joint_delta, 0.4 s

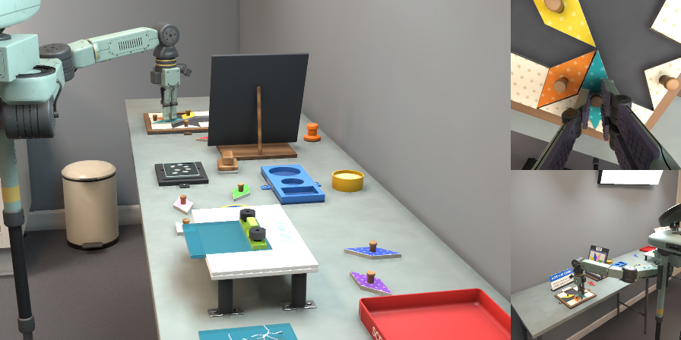R joints -103 99 86 65 83 97 -1, 441 598 40, 0 0 -100, 62 -79 0, 12. Torso joints 604. Base. Camera 856 -1700 589, -6 95 -30, 100 6 1

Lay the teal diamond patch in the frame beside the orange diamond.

R499498501503501498499488
